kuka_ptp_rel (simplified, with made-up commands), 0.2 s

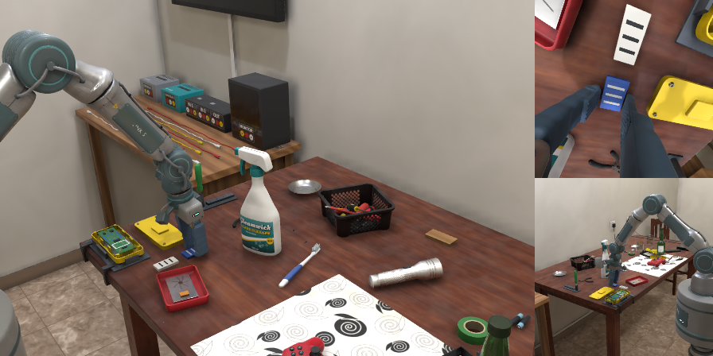R joints 45 44 100 10 28 -7, 473 -407 19, 16 -4 -99, 72 69 9, 37. Torso joints 108. Base. Camera -763 -755 780, 90 11 -42, 9 -99 -5

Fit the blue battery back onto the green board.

PTP_REL {A1 0.06, A2 0.23, A3 0.05, A4 0.12, A5 -0.26, A6 -0.18}
